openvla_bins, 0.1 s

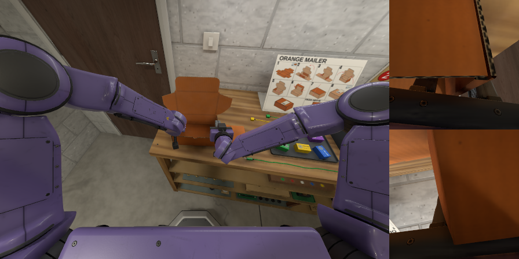R 115 -29 645, 1 -51 86, -100 -1 0, 2. L -100 -14 673, -12 4 99, -98 -13 -12, 40. Base. Head 0 52. Camera 558, 0 -62 -79

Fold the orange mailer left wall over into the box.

128 128 128 128 128 128 0 128 128 128 128 128 128 109 128 128 128 128 128
